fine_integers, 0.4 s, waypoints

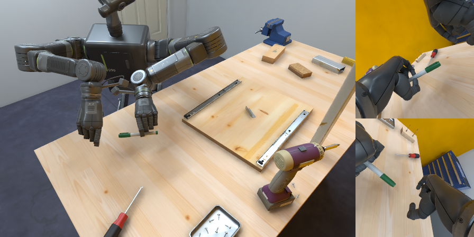R 618 60 90, 3 -14 -99, 97 24 0, 27, tips 16 18 107, 16 76 108, 6 43 74, -10 40 66, -21 39 60. L 590 210 77, 56 14 -82, -79 -20 -57, 1, tips 18 -34 106, 19 -55 107, 7 -45 63, -10 -43 56, -22 -41 51. Camera 1147 364 674, -74 -5 -67, -7 100 1
61790,5973,9017,18655,23867,-1350,2714,1602,1773,10676,1643,7635,10750,642,4338,7439,-981,4011,6633,-2126,3891,6004,58955,20958,7740,-20582,16092,-5082,83,1756,-3439,10588,1938,-5533,10742,668,-4511,6263,-1036,-4318,5575,-2184,-4142,5099

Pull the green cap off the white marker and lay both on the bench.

60034,13764,7670,18655,23875,-1232,1887,1702,2373,10676,1644,6957,10750,642,4335,7376,-986,4013,6638,-2097,3894,6015,58948,21007,7725,-20588,16093,-5086,59,1874,-4397,10034,2090,-4442,10155,670,-4513,6255,-1058,-4351,5548,-2130,-4104,5117
